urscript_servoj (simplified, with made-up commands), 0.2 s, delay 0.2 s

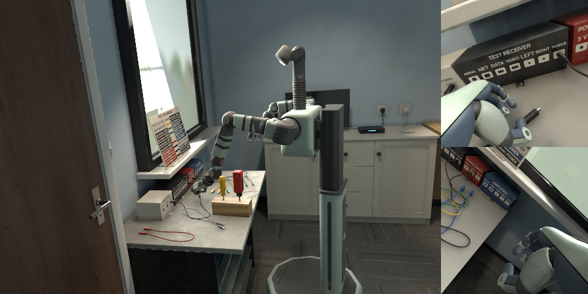R joints 138 81 40 106 47 -5 -72, 480 -382 193, -3 17 -99, 98 17 0, 9, tips 15 24 90, 14 55 92, 5 37 62, -8 34 56. L joints 105 -10 -10 93 -5 35 55, 594 181 31, 28 -42 -86, -84 -55 -1, 10, tips 14 -23 90, 15 -55 91, 5 -36 62, -8 -34 55. Torso joints 735. Base. Camera -387 1612 739, 48 -84 -25, -88 -47 -8
right: servoj([2.4044, 1.4222, 0.6904, 1.8414, 0.8243, -0.0853, -1.2564])
right: rq_move(226)
right: set_thumb([0.015, 0.024, 0.090])
right: set_index([0.014, 0.055, 0.092])
right: set_middle([0.005, 0.037, 0.062])
right: set_ring([-0.008, 0.034, 0.056])
left: servoj([1.8245, -0.1728, -0.1827, 1.6195, -0.0825, 0.6049, 0.9579])
left: rq_move(223)
left: set_thumb([0.014, -0.023, 0.090])
left: set_index([0.015, -0.055, 0.091])
left: set_middle([0.005, -0.036, 0.062])
left: set_ring([-0.008, -0.034, 0.055])
set_torso([0.735])
set_base([0.000, 0.000, 0.0000])

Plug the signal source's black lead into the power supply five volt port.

right: servoj([2.4041, 1.4216, 0.6904, 1.8416, 0.8240, -0.0850, -1.2556])
right: set_middle([0.005, 0.037, 0.063])
left: servoj([1.7904, -0.1754, -0.0727, 1.6073, 0.1720, 0.5988, 1.1489])
left: rq_move(233)
left: set_thumb([0.015, -0.025, 0.090])
left: set_index([0.015, -0.054, 0.091])
left: set_middle([0.005, -0.037, 0.062])
left: set_ring([-0.008, -0.034, 0.054])
set_base([0.000, 0.000, -0.0001])
